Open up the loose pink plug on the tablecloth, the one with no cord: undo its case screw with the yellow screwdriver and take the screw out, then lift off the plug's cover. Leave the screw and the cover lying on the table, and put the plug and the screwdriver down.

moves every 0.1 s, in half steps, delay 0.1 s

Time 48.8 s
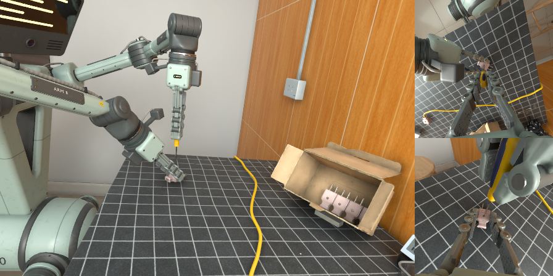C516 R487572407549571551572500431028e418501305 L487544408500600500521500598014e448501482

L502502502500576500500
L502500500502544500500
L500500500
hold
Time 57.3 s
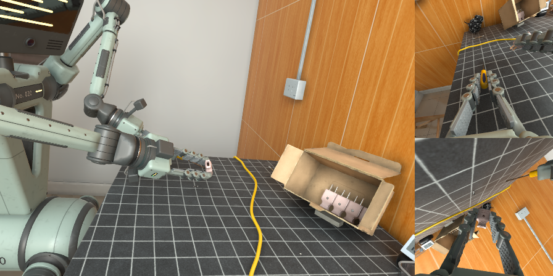C516 R505563399578535552488427568028e416508301 L482567429587548508510500400015e425469474

R482506509564536568500 L494528499e529528510
R473504513562538569500 L496520499
R464504515560540569500 L498512502
R460508516558544569500
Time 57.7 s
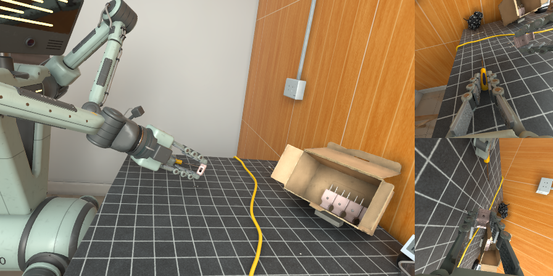C516 R500564401569549553545413522028e415503303 L481571429587548509510500401015e430474475

R460510518554548568500e501488506
R460510518551550569500e503492507
R464514517551552569500e507494507
R471516514548554567500
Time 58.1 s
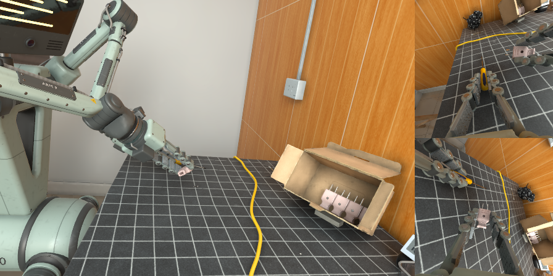C516 R491565405559562551580450468028e414500304 L481572429587548508510500400014e430475475

R480518510539548559500
R489518506530540545500
R496518501519526528500
R498518500509512514500
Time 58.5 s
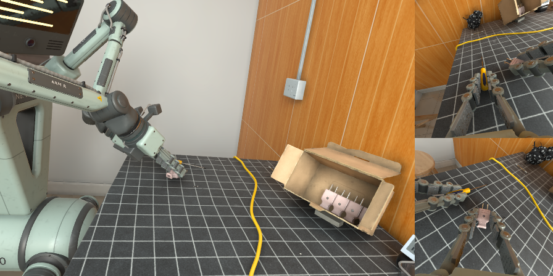C516 R488569407550570550574495433028e417499306 L481572429587548508510500400014e431474475

R500512500
R500508500500500500512 L500504500499500504522
hold
hold
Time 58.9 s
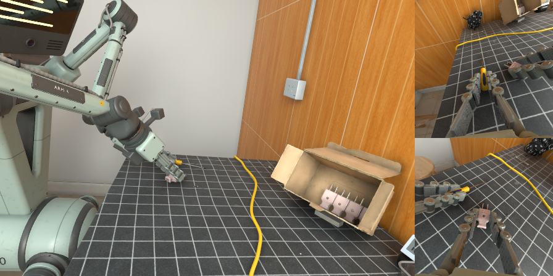C516 R487572407549571551572500431028e418500306 L481572429587548508510499400014e431474475

hold
hold
L500500500
hold
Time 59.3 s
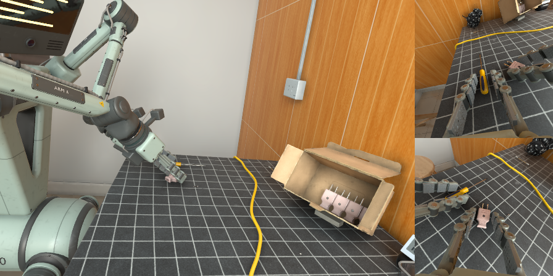C516 R487572407549571551572500431040e418500306 L481572429587549508510499400037e431475476

hold
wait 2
R500498500 L498490500
R500494502 L494480499
R502492502 L490466500500498502500
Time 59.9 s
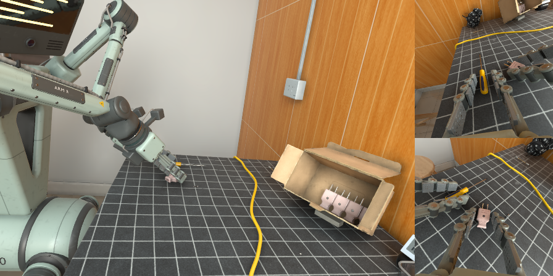C516 R487572407549571551572500431040e418500306 L481572429586550508510499400036e430474476

R502490502 L488456500497498505495e472470527
R500492502502502500500 L494458501489494514500
R500494500 L502466500483490525488
R502500500500500500500 L512478500476484538500
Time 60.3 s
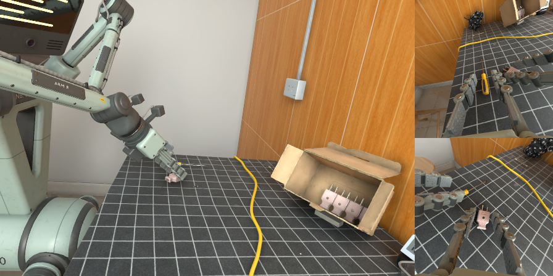C516 R488570407549571551572500431040e417499306 L479564428585553508511498401036e425469483

R500500500 L516484499472478547485
L518488500471474551500
L518490502473470552491
L518490502477468553500
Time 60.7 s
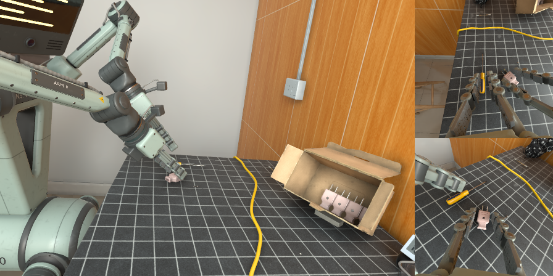C516 R487570407549571551572500430040e417499306 L481559429563577507528485405017e427472499

L518490500480468551495
L516490499484468550500
L517494495488468549495
L525508476492474539500
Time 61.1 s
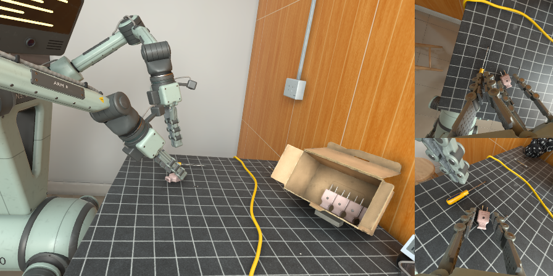C516 R487570407549571551572500430040e417499306 L486557429523597502559488420003e434482503

L531524457497482526500
L531536445500490512500
L530544443500496502500
L520540459
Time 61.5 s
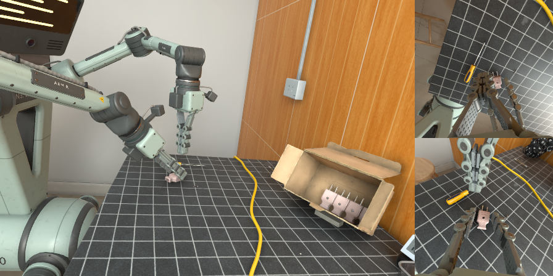C516 R487570407549571551572500430040e417499306 L492561421500600500571500430000e443492490

L511532478
L504522491
L499518494
L498514498500500500500
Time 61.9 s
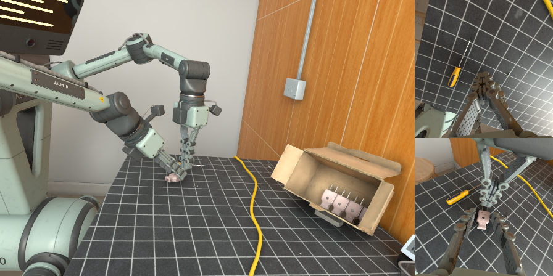C516 R487570407549571551572500430040e417499306 L495568415500600500572500430000e446496484

R500500500500500500460 L498510500
L500504500
hold
hold
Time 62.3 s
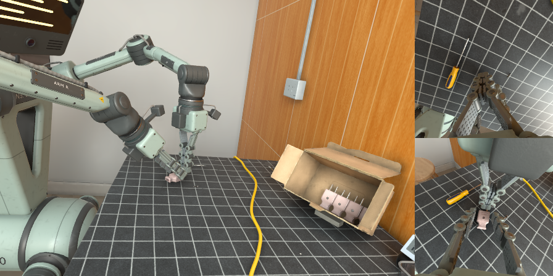C516 R487570407549571551572500430039e417499306 L494570414500600500572500430000e446497484

hold
hold
hold
hold
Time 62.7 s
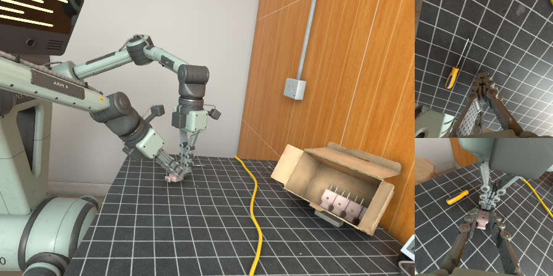C516 R487570407549571551572500430027e417499306 L494570414500600500572500430000e446497484

R500498500
hold
R500496500
R500494500
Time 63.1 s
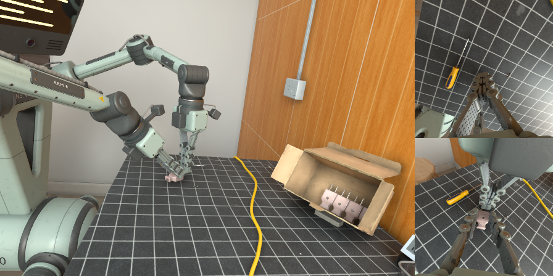C516 R487569407549571551572500430027e417499306 L494570414500600500572500430000e446497484

R500492500
R502490500
R502490500
R500492500
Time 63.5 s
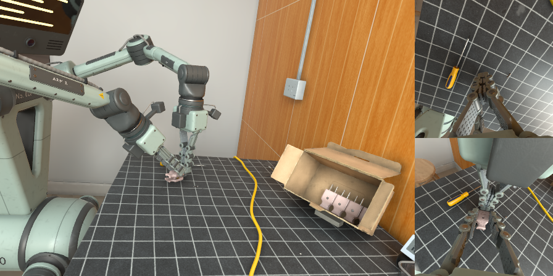C516 R488567407549571551572500430027e417498306 L494570414500600500572500430000e446497484

hold
hold
hold
R495498495 L500492500
R490494490 L500484500500500500510
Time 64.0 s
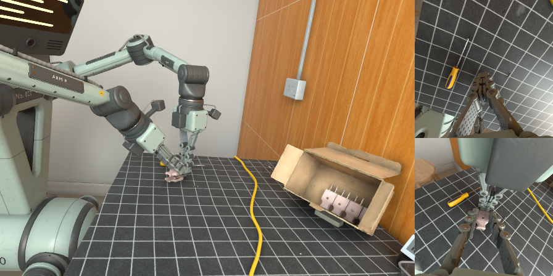C516 R488567407549571551572500430027e416498306 L494570414500600500572500430000e446497484

R478492477 L502472502500500500506
R468496467 L503460505500500500516
R463502462 L504452503
R462510464 L504452503500500500534
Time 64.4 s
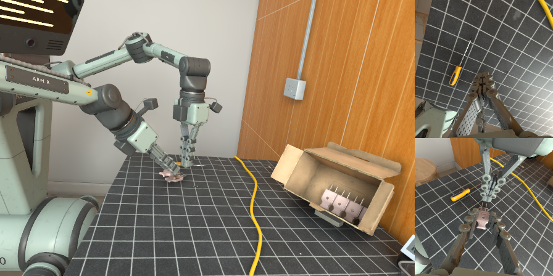C516 R483565402549570551572500430027e409502301 L495564415500600500572500430002e445495484

R471518472 L503450505
R481522482 L503450505500500500540
R489522492 L504452503500500500537
R496518497e499516496 L504456503500500500531
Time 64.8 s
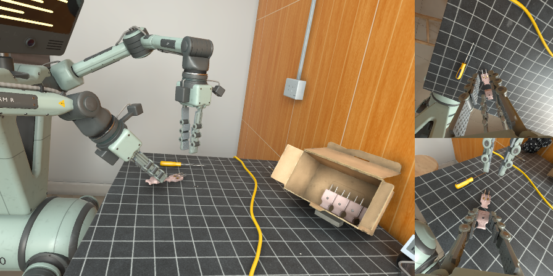C516 R477569396549570551572500430027e401514294 L496553416500600499572499430029e443491483

R500510498 L502466502
R500506498500500500518 L502478502
hold
L500498500
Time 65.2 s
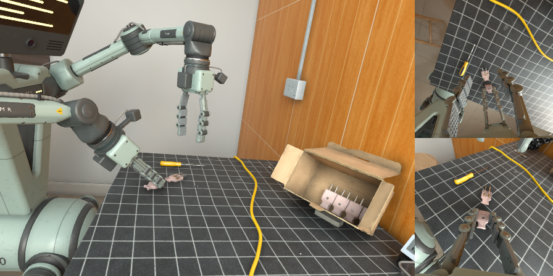C516 R476571395549571551572500430027e401516293 L496546416500600499572499430060e442489482

hold
hold
hold
hold
